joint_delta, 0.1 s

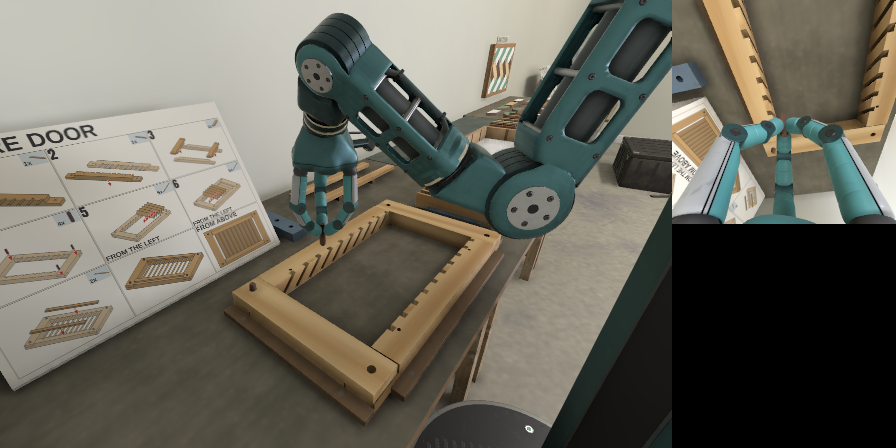R joints -2 12 120 -38 -112 -125, 433 -43 111, 4 7 -100, -30 95 5, 5, tips 0 -10 151, 9 5 152, -10 6 152. Torso joints 710. Base. Camera 337 394 357, 15 -86 -48, -99 -16 -2

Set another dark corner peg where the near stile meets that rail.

R416468545493492476495t500511494i484491490m516491490 B500500500
